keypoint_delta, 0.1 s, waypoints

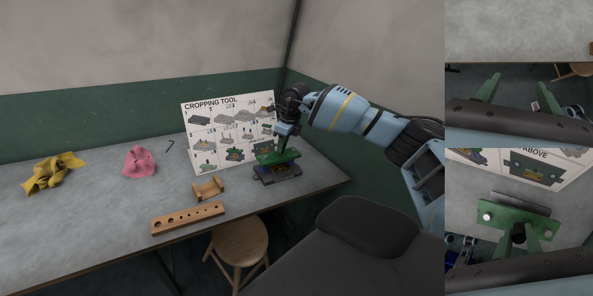R 230 417 516, 1 100 -1, 65 0 76, 24. L -469 401 44, -5 89 46, 99 0 10, 68. Base. Head -32 39. Camera 548, 0 63 78, 100 0 0

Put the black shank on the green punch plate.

R499510500517501518486501481 L500500500 B500500500 E502500
